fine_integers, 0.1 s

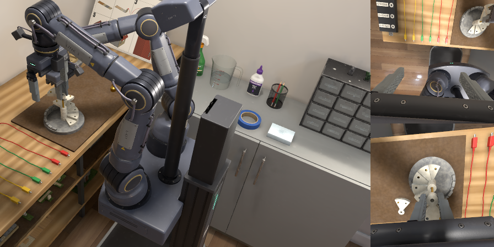R 451 -1 1007, 0 0 -100, -1 100 0, 22. L 303 219 1246, 0 0 -100, 0 -100 0, 110. Base. Camera -359 936 1983, 24 -71 -66, -89 -43 14
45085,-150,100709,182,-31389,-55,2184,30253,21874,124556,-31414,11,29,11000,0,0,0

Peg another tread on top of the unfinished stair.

45076,-110,99144,238,-31435,-63,0,30239,21878,124561,-31416,11,7,11000,2,2,0
